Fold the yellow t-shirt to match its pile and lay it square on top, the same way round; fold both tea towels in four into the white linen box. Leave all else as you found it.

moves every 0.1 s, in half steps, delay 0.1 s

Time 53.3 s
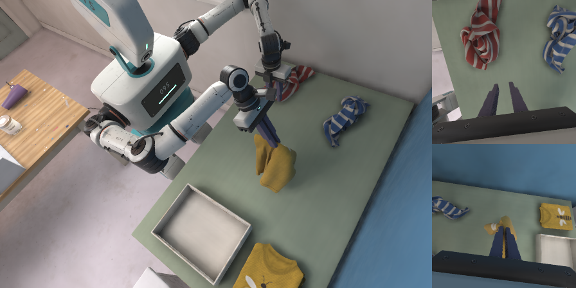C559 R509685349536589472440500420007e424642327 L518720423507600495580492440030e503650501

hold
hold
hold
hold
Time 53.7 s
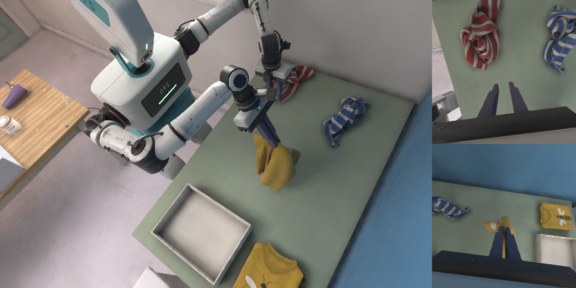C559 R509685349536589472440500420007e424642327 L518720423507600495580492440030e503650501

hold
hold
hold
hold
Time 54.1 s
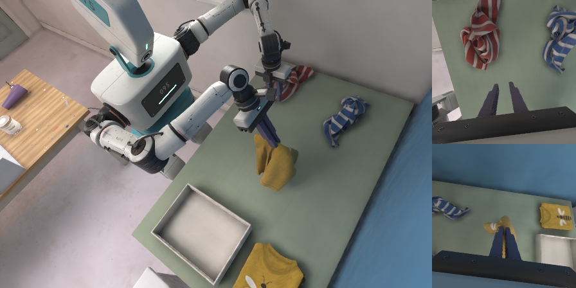C559 R509685349536589472440500420007e424642327 L518720423507600495580492440030e503650501

hold
hold
hold
R516498506
R532500515
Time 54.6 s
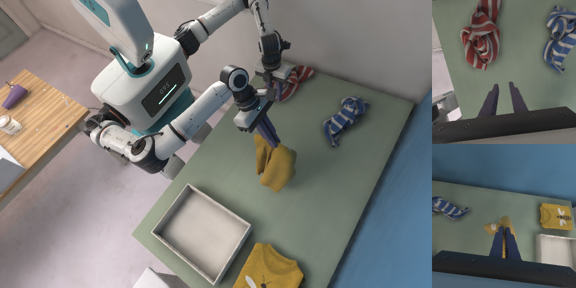C559 R510685349536589472440500420007e425642329 L518720423507600495580492440030e503650501

R544502522
R551502523
R548502521
R539502517
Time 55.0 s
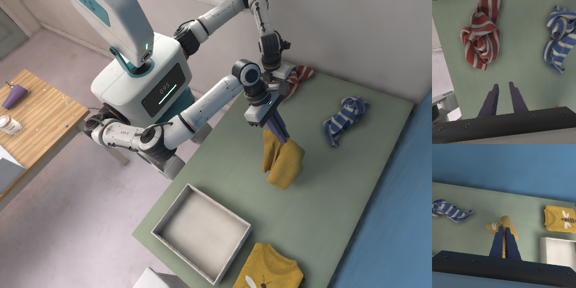C559 R520685354535589473440499420007e431642340 L518720423507600495580492440030e503650501

R526502512
R514506507
R502520501
R493534498
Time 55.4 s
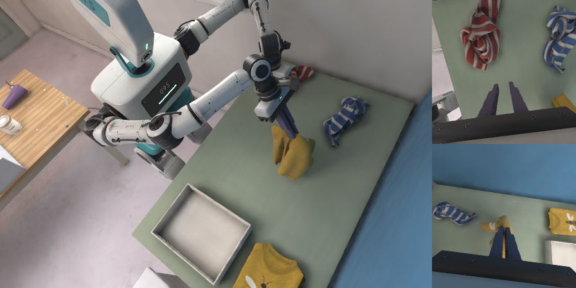C559 R525686356536589472440499420007e433644344 L518720423507600495580492440030e503650501

R486544493
R482548494502498500500
R482544492503498497500
R480538493505500497500
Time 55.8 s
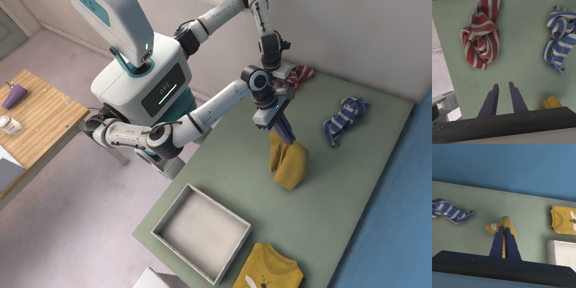C559 R522696355537589473441501420007e431648336 L518720423507600495580492440030e503650501

R478536493505500497500
R475534492507500496500
R471534491507500496500
R471532491507500496500
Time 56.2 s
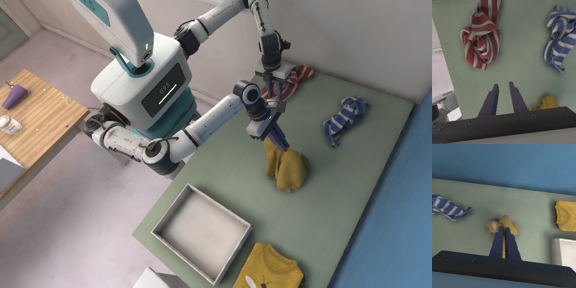C559 R516704353540589477441506420007e426653326 L518720423507600495580492440030e503650501

R471532491507500496500
R471532491507500496500
R469532489505500497500
R471530491507500496500e469516464
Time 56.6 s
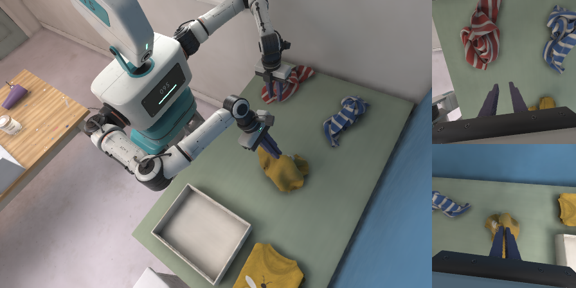C559 R510711351543588482441512420006e420658317 L518720423507600495580492440030e503650501

R471530491507500496500e470514468
R471532491507500496500
R471532491507500496500
R471530489509500494500
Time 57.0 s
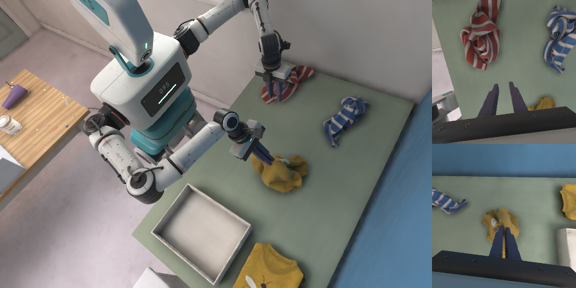C559 R503718348546588487442519421006e412662310 L518720423507600495580492440030e503650501

R471530489509500494500
R471530489507500496500
R471528489507500496500
R469528491507500494500
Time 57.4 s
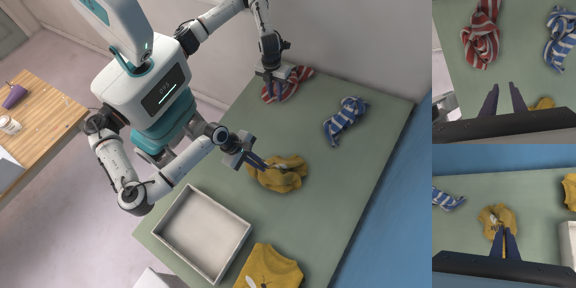C559 R497725346550586492443526422006e403667303 L518720423507600495580492440030e503650501

R469528489507500494500
R469528489507500494500
R469528489509500496500
R469528489509500496500
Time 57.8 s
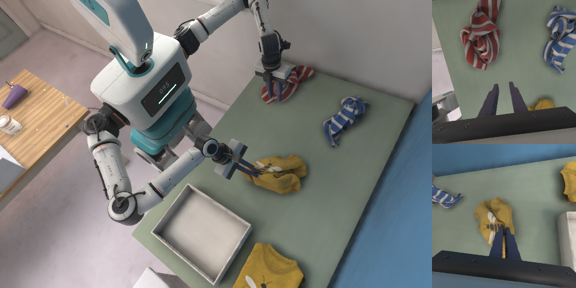C559 R490731344554584497444533424006e393672299 L518720423507600495580492440030e503650501

R468526487507500494500
R469526489507500494500
R469526489507500496500e452512489
R466526488507500496500e450506489
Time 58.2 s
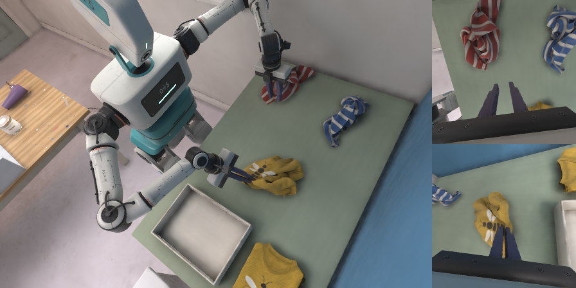C559 R483737341557582502445540426006e382676295 L518720423507600495580492440030e503650501

R466526488507500494500
R466526488507500494500
R466524488507500494500
R469522489507500494500
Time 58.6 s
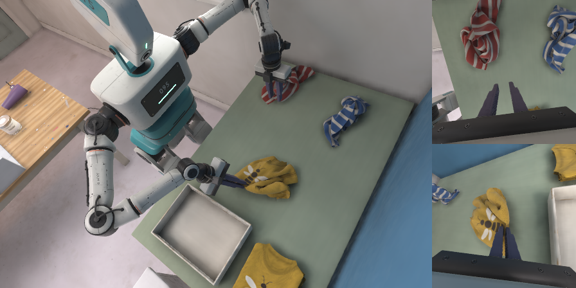C559 R475743338561579506447546429006e370679294 L518720423507600495580492440030e503650501

R473518490505500497500
R480514493503500497500
hold
hold
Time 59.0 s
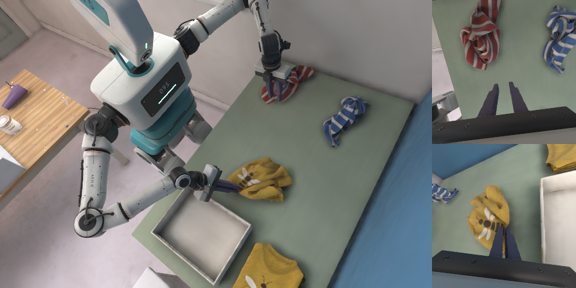C559 R470746336563577509448550430006e363680294 L518720423507600495580492440030e503650501

R500500500
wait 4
R500500500500500500505
hold
hold
hold
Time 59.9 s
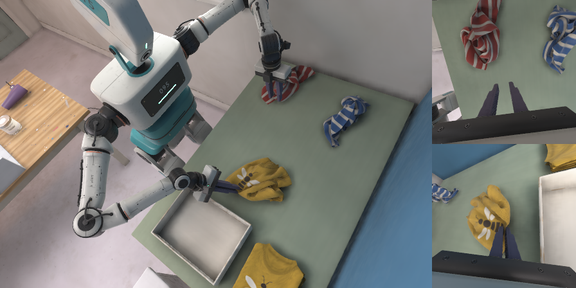C559 R470746336563577508449550430006e363680294 L518720423507600495580492440030e503650501

hold
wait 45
R500498500500500500511
hold
R498492499500500500515
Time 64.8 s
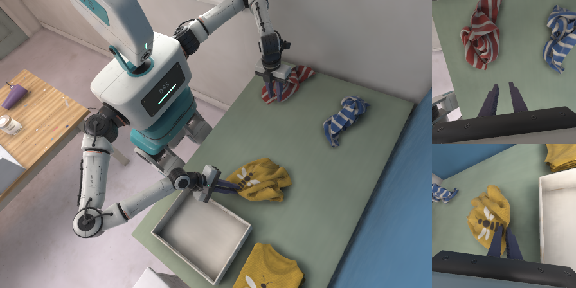C559 R470746336563577509449550430013e363680294 L518720423507600495580492440030e503650501

R489486498
R479476499500500500504
R470466497
R472468494
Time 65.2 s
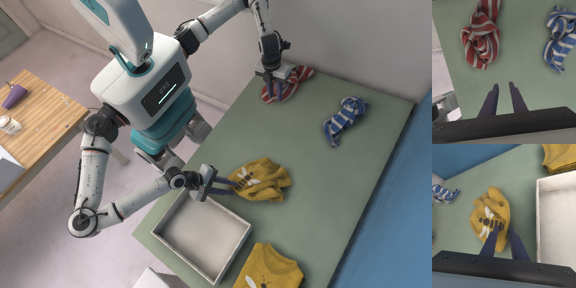C559 R466741336563577508448550430030e358677294 L518720423507600495580492440030e503650501

R485482497
R496496501
hold
hold
hold
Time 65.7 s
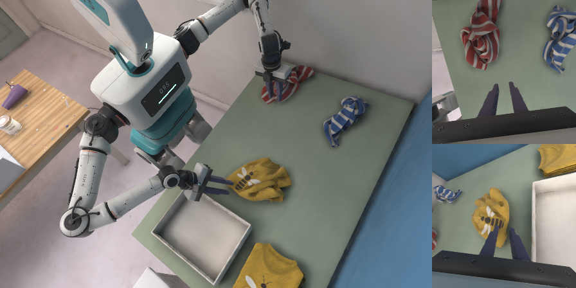C559 R464739335563577509449550430030e356676294 L518720423507600495580492440030e503650501

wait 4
R504490499495496505500
R508480500490492509503e530480495
R515468503484488512500e548472495
R517462504481486515506e563468497
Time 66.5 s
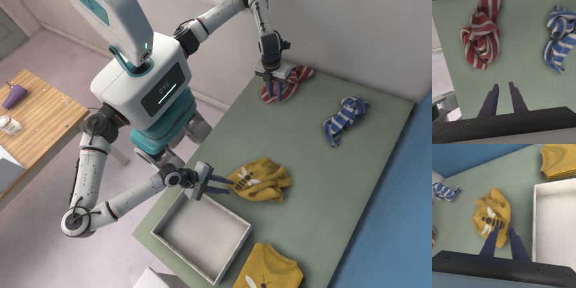C559 R465735335560580507449544426030e362672293 L518719423507600495580492440030e503650501

R521462503477484516500
R526464504477482516509
R528470506478484518500
R531476507479484517500
